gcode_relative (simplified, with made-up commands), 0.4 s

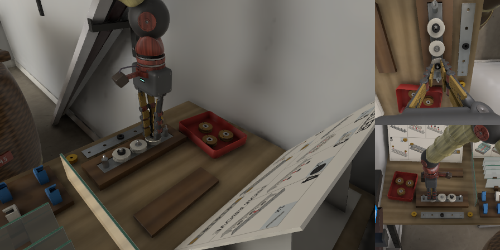R 512 231 55, 0 0 -100, -94 35 0, 17. Camera 790 -201 418, -32 76 -56, 91 42 5

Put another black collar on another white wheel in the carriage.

G91 G1 X0.0 Y0.0 Z-0.6 A0.0 B0.0 C0.0 S27.6
